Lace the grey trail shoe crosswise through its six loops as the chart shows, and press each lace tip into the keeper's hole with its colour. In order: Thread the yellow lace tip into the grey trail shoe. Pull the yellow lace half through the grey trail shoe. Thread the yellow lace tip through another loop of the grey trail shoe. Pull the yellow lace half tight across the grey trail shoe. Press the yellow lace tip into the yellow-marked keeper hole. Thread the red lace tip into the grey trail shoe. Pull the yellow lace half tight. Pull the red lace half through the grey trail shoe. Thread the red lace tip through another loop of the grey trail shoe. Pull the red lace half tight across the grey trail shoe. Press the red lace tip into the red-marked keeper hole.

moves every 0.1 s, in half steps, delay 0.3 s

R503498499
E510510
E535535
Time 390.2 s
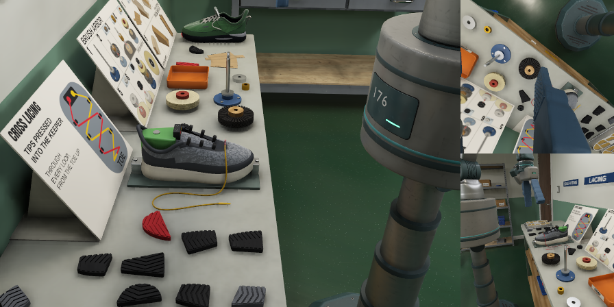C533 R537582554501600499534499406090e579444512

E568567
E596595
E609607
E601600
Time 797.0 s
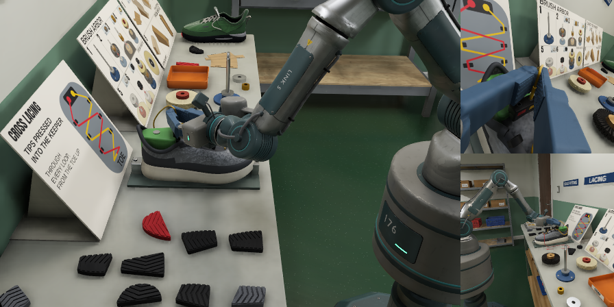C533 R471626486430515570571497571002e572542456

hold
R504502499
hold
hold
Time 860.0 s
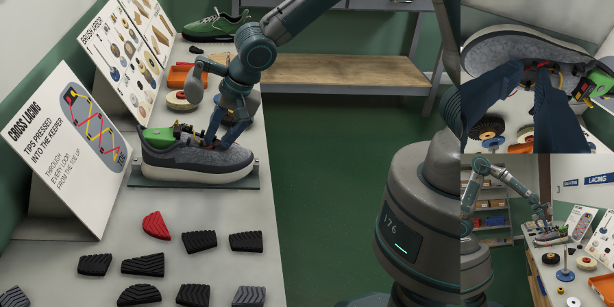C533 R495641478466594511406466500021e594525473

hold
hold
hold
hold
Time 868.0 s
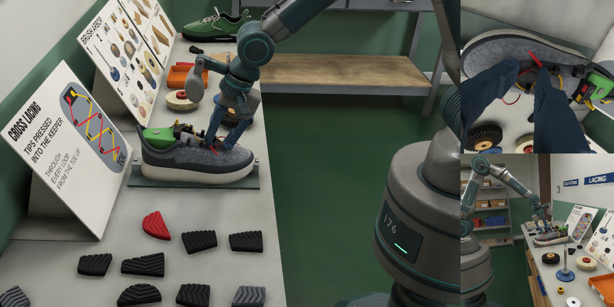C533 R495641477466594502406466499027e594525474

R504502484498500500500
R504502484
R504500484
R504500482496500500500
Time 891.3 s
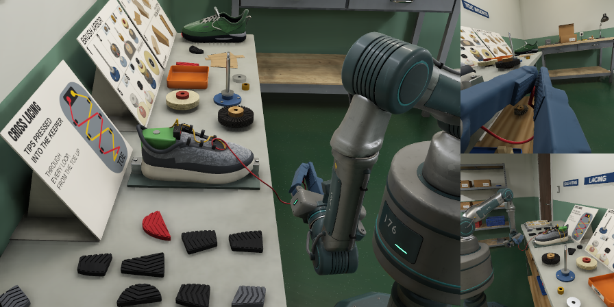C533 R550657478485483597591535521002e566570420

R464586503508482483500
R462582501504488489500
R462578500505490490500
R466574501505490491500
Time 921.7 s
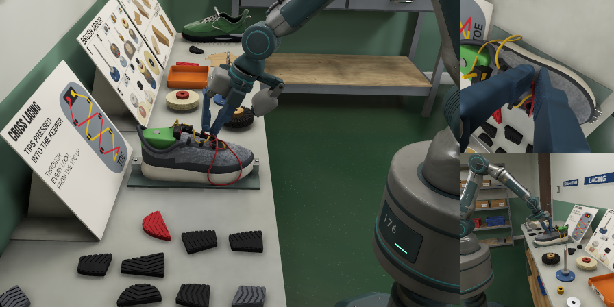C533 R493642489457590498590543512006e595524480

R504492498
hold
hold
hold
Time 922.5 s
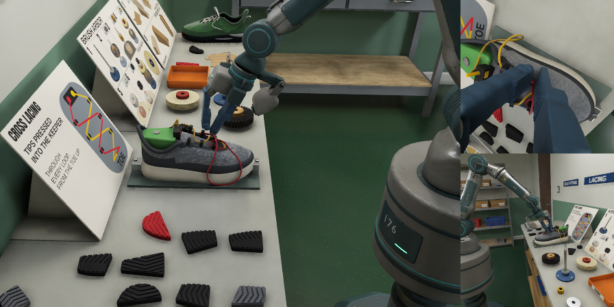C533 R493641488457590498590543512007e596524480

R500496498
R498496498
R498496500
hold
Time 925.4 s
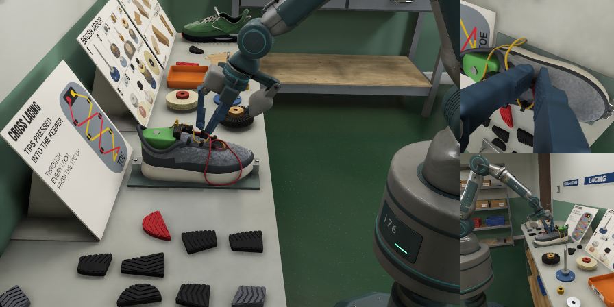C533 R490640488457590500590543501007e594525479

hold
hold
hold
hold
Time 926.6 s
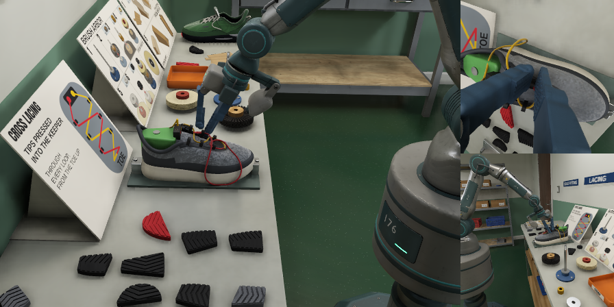C533 R490640488457590500590543501007e594525479

hold
hold
hold
hold
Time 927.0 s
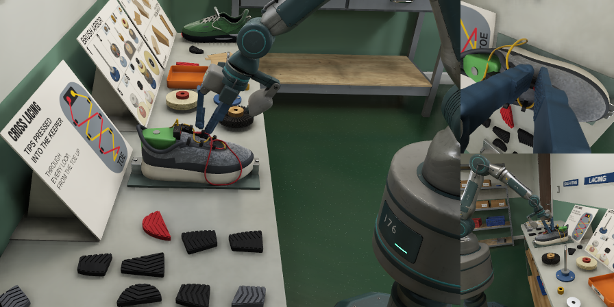C533 R490640488457590500590543501007e594525479

hold
hold
R504496500500500500518
R510482500
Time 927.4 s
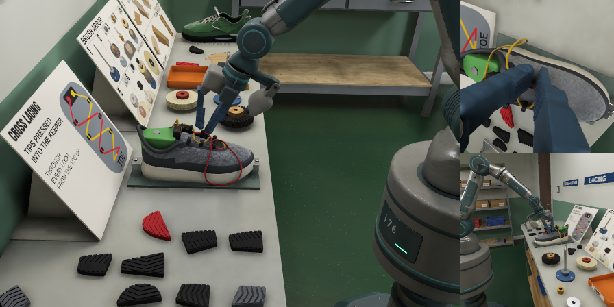C533 R490640488457590500590543501007e594525479

R516470498498504500500
R514472496494518500500
R508486496488534498500
R504492494486542497500
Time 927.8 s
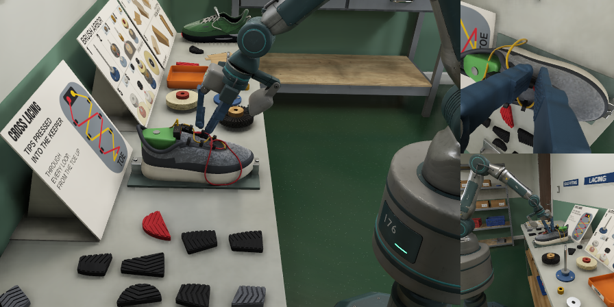C533 R491639488457590500590543501015e595524479

R505490495485544496500
R507490494485546495500
R504494492484548495500
R503496492485550495500
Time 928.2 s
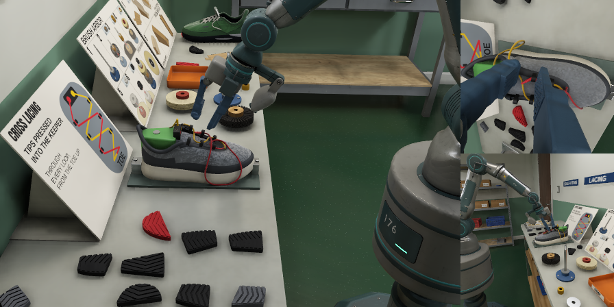C533 R492635487458591502589542482025e598523478

R503494494484554495500
R505492489477572494500
R504492486470590492500
R505494486468600491500
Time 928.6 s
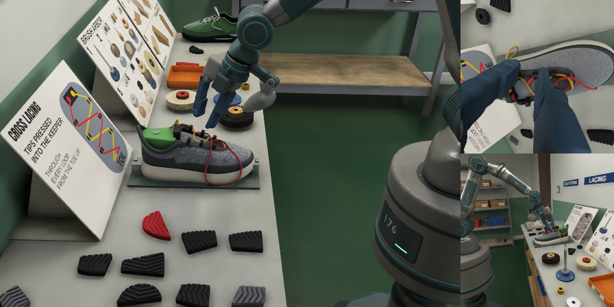C533 R493634486464593506576533444025e597523477

R502494485467602493500
R496494486467602498500
R491496487467602504500
R487498487469602507500
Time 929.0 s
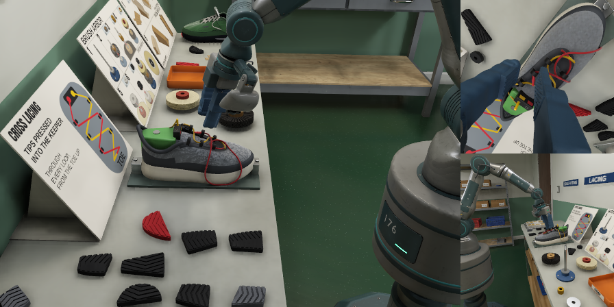C533 R493633484474596507528515405025e593525476

R483496486469602510500
R483498486468602509500
R484498488468600509500
R481498488470600510500
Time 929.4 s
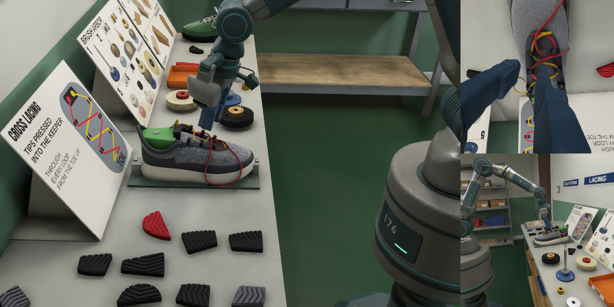C533 R491633481477597502454491412025e591526476

R484498488471594508500
R492498492482560505500
R498496496494522503500
R502496498
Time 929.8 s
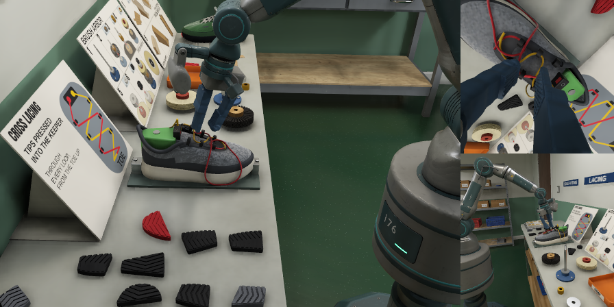C533 R487633478472596500408473472025e589527476

hold
R504500498498498500496
R514510490486494500500
R520518486474492500500
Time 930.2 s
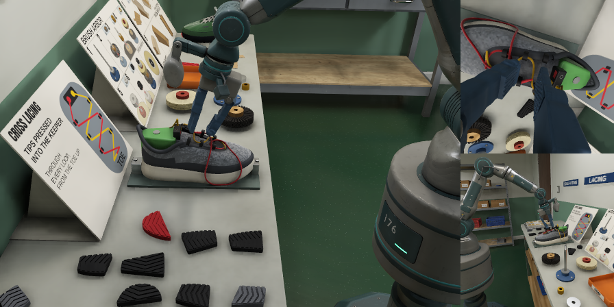C533 R485633477470595500405470500025e589527475

R514518492480494500500
R504514498
R500510504
R502502510
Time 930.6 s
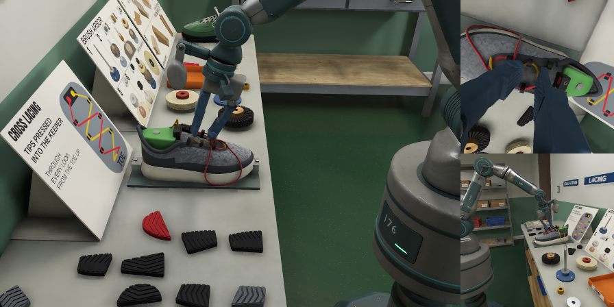C533 R487635476470595490405470500021e590527477

R504498512
R504498512
R504498510
R502498510
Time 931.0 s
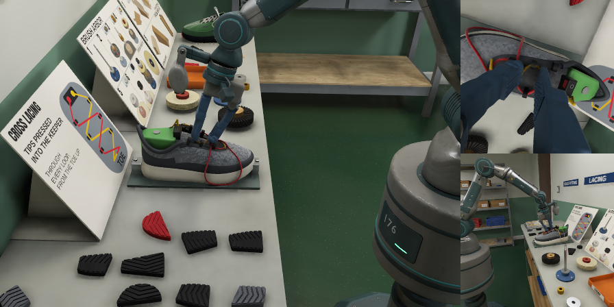C533 R487638477471595486405470500021e588528479

R502498506
hold
hold
hold
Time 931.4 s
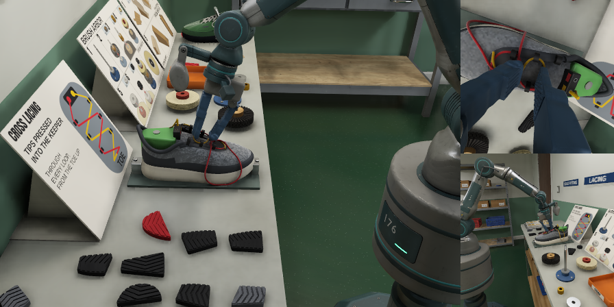C533 R487638479471595486405470500021e588528480

hold
hold
R504496502
R504496504
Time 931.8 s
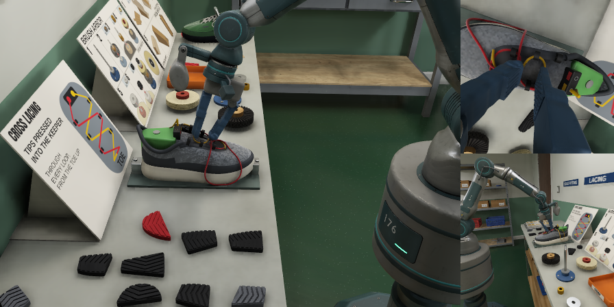C533 R487638480471595486405470500021e588528480

R502498504
R502498504
hold
hold
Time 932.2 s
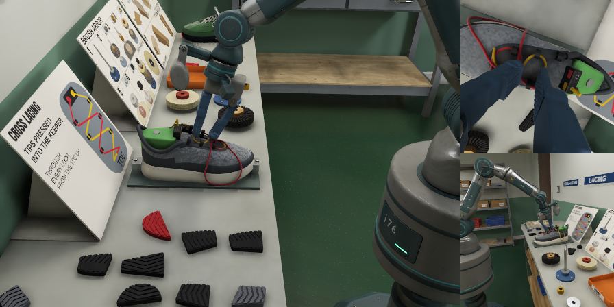C533 R487638480471595486405470500021e588528480

hold
hold
hold
hold
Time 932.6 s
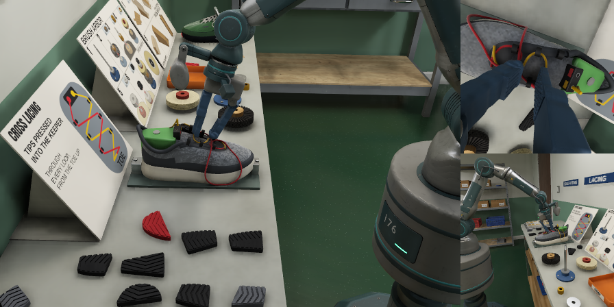C533 R487638481471595486405470500021e588528480

hold
R502498502
R502500504
R502500504
R504498504
R504496506
R504498506
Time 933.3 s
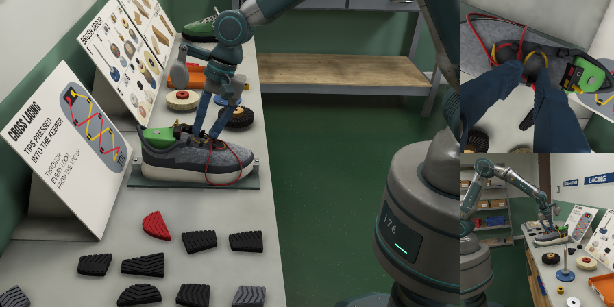C533 R487639482471595486405470500021e588528481

R502498504
hold
hold
hold
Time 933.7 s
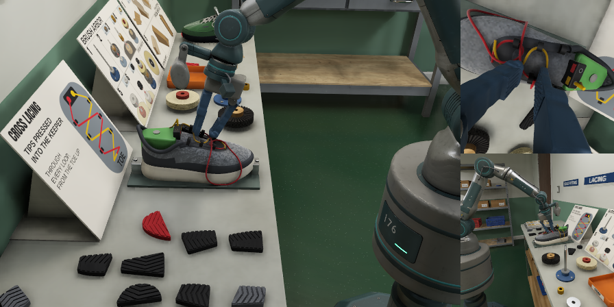C533 R487639483470595486405470500021e588528481

hold
hold
R506484506502500498491
R507476518506502496500
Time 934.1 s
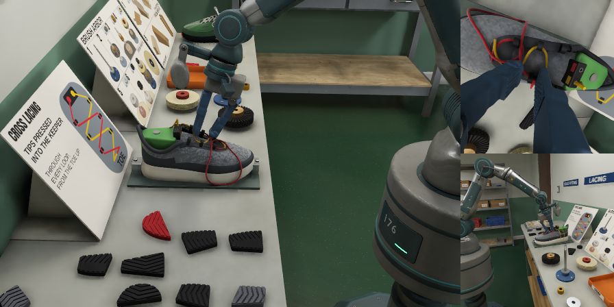C533 R487639483471595486405470500021e588529481

R502484540517506487500
R498504552527508477500
R493526538530510475500
R492536514528508478500
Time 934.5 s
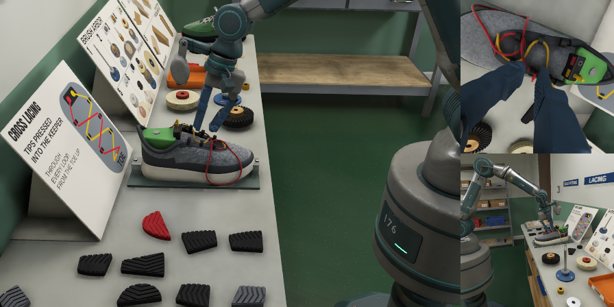C533 R488636486473596490404473500013e588528481

R496524500518504488500
R500506500508502496500
hold
hold
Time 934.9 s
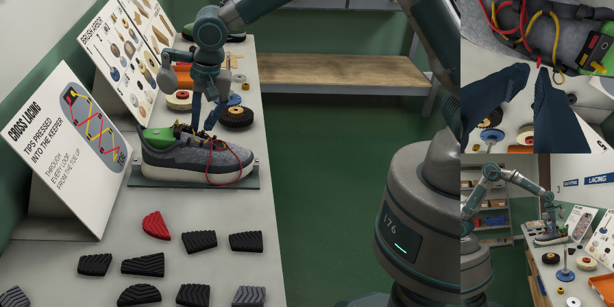C533 R486642493489599510401489501012e579534480

R502498498
hold
hold
R502504500
R502510500
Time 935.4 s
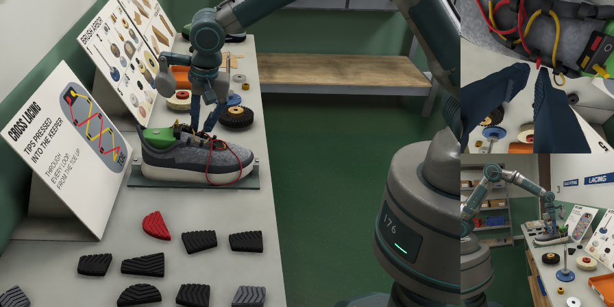C533 R486642493490599511401490502012e578535479

R502514498
R502512498
R502506498
R502504498
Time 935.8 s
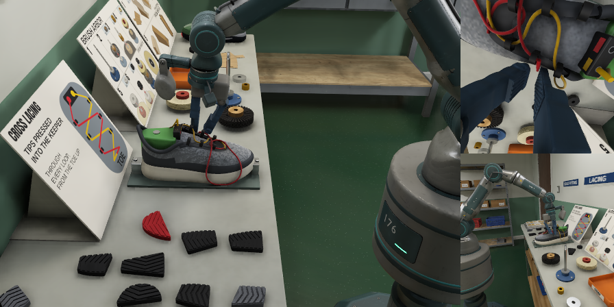C533 R486644493490599511401490502012e577536479

hold
hold
R502500498500500500488
hold
hold
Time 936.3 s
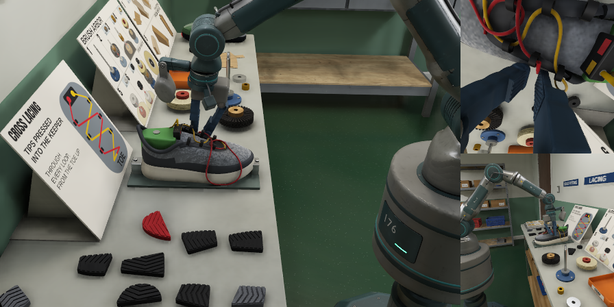C533 R486645493490599512401490502012e576536479

hold
hold
hold
hold
hold
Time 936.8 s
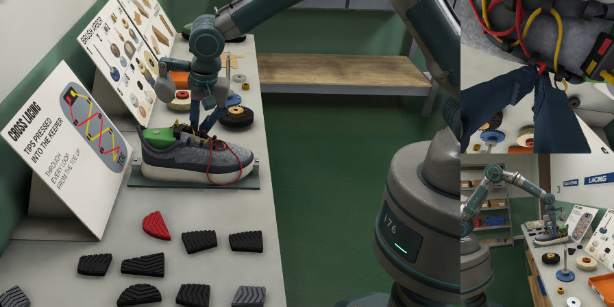C533 R486645493490599511401490502002e576536479

R502496504
R502494510
R503492516
R503490518
R502492512
hold
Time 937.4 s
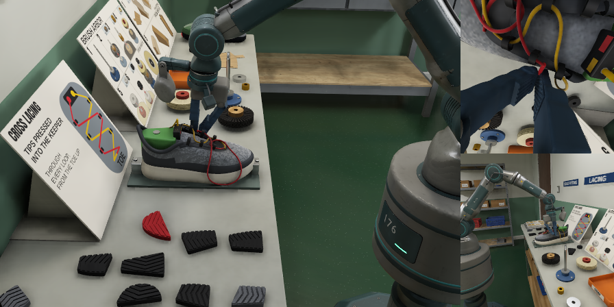C533 R486645494490599512401490502002e576537480

hold
R502496498
hold
hold
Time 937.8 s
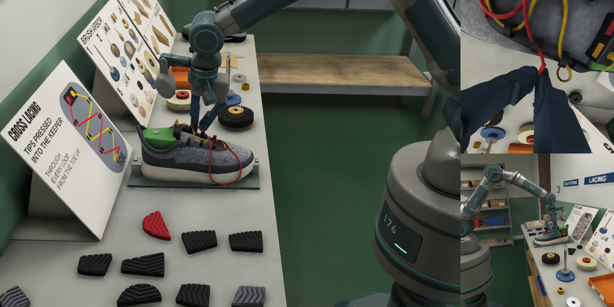C533 R486644497490599511401490502002e576536481

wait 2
R502492512496500500500
R501486524494500498500
R501482530492500498500
R501482528492498496500
R501476528492498496500
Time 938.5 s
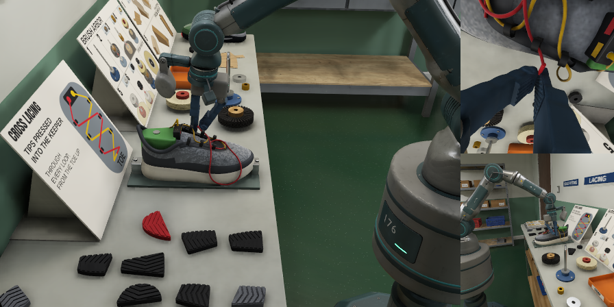C533 R486644497490599511401490502002e576536481

R503470524492500496500
R502464522492500498500
R502458520492498498500
R502454520492498496500
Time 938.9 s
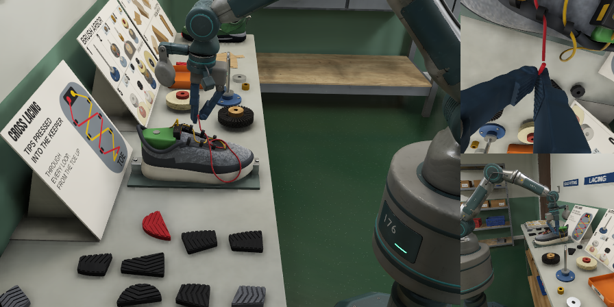C533 R485641503493600505400492501002e576537486

R502452520492498496500
R504454520492500496500
R504454518492500496500
R502452518492498496500
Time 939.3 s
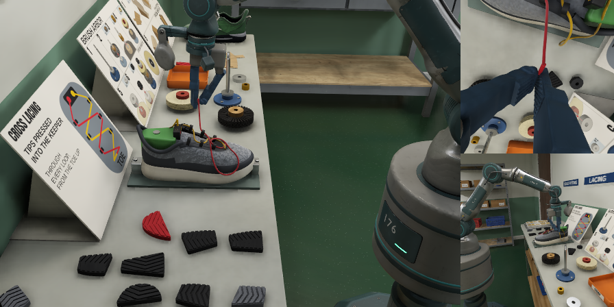C533 R485632508495600498400495501002e577537489

R502452520490498496500
R504454520490500496500
R504456518492500496500
R502470510
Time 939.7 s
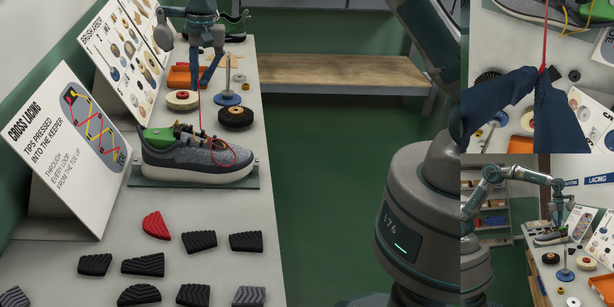C533 R485622513498600492400498500002e576538492

hold
hold
hold
hold
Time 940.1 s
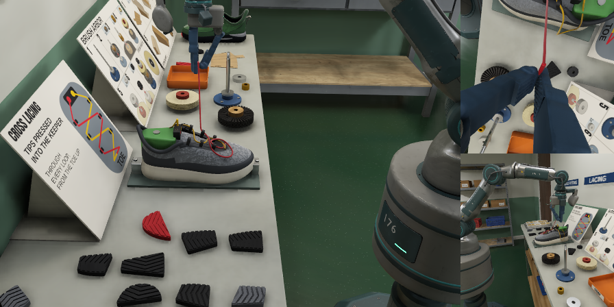C533 R485614517500599486400500500002e575540496

hold
R506484492496500500500
R508472484494500500500
R508464482494500502500
R508466480494500500500
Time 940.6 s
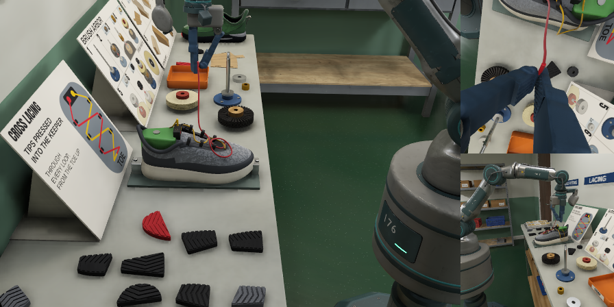C533 R485614517500599487400500500002e575541496

R506466480494500500500
R506466480494500500500
R508466482494500500500
R508466480494500500500
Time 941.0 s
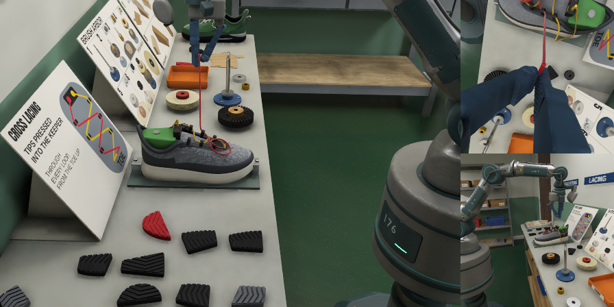C533 R486608513500598482400500500002e576539495

R508466480494500500500
R508468482
R506480488496500500500
hold
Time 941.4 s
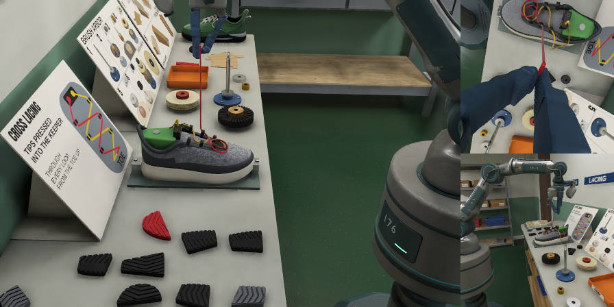C533 R487602510500598479400500500002e577538494

hold
hold
hold
hold
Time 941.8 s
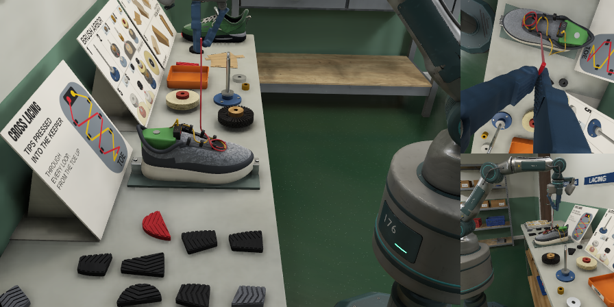C533 R487597507500597476400500500002e578537494

hold
R506492482496500500500
R510488466490500500500
R512484458486500500500
R512486460486500500500
R508490474490500500500
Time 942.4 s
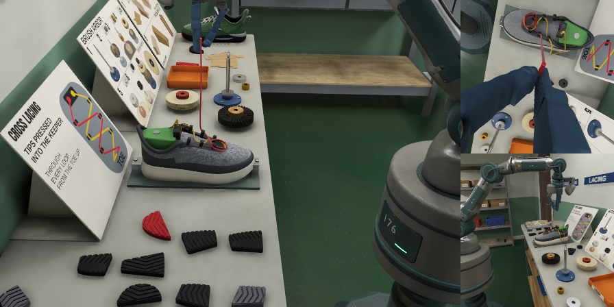C533 R487597506500597474400500500002e578537494

hold
hold
hold
hold
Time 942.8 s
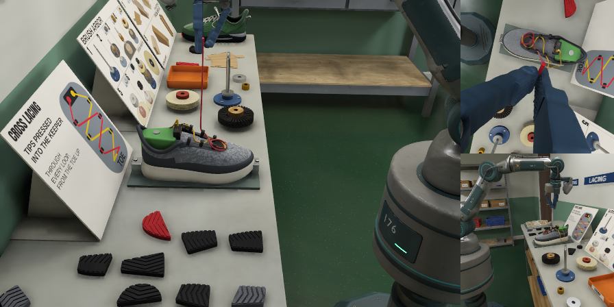C533 R489595498500594466400500500002e580535493

hold
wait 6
R502502504502500502500
R502520534508500502500
R502542568514500500500
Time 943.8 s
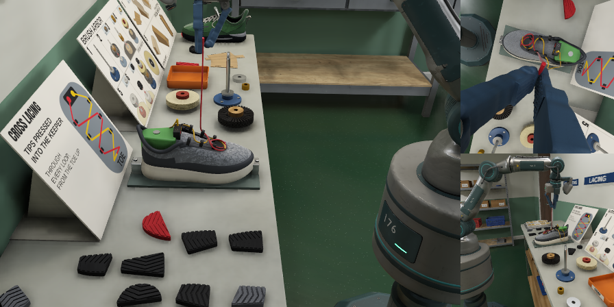C533 R489595498500594466400500500002e580536493

R500554584516500500500
R498556584518500500500
R500558574520500500500
R500566568520500500500
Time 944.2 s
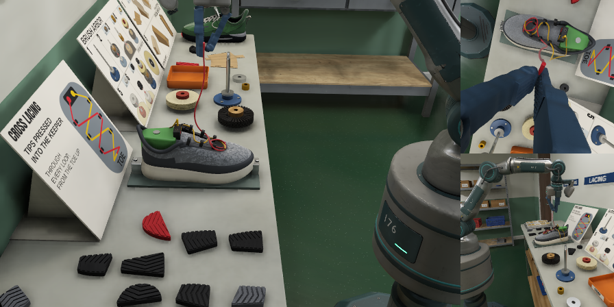C533 R489601508500596472400500500002e579537495

R498574558520500502500
R496580550520500502500
R494584540520500502500
R494586532520500500500
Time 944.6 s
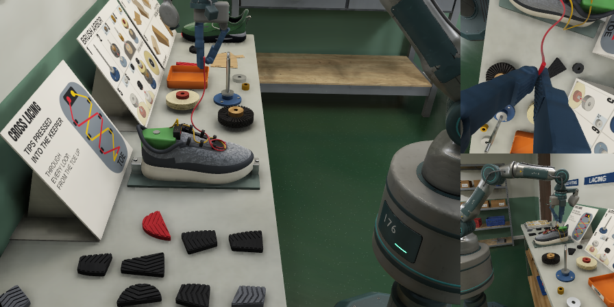C533 R488616524501599484400501500002e576540499

R496586520522500500500
R498582508522500502500
R500580496522500502500
R500578488520500502500
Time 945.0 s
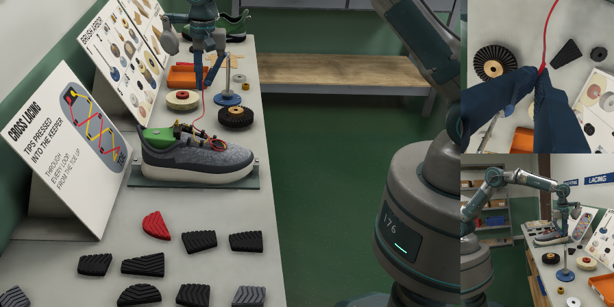C533 R487632532501600496400501500002e573544501

R498570486516500502500
R500558486512500500500
R502544488
R502532490
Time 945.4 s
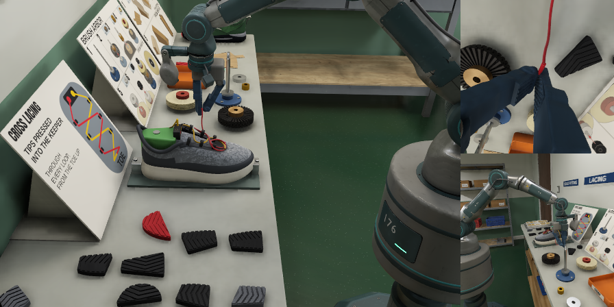C533 R486653532500599513400500500002e569547498

R502516496502500502500
R502504498
hold
R504496498
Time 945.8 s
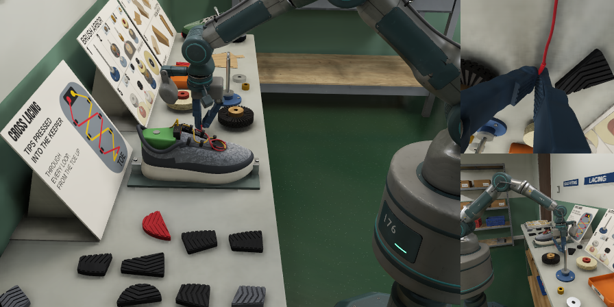C533 R486662530501599517400501500002e565550496

R502496498500500500514
R502496498500500500505
hold
hold
hold
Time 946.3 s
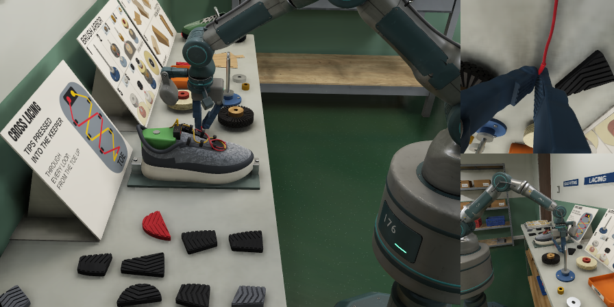C533 R486662530500598518400500500002e565550496

hold
R502492500
R502470504
R500446506
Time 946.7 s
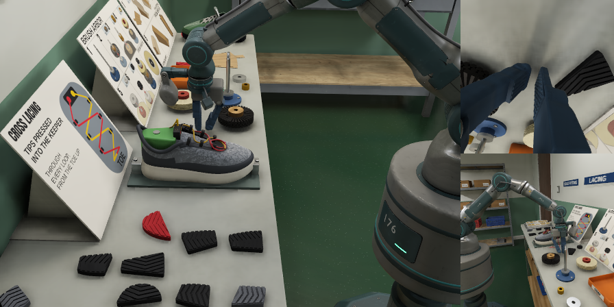C533 R486662530500598518400500500011e565550496

R504434498496500500500
R510432484494500500500
R518432460490500500500
R526432438486500500500
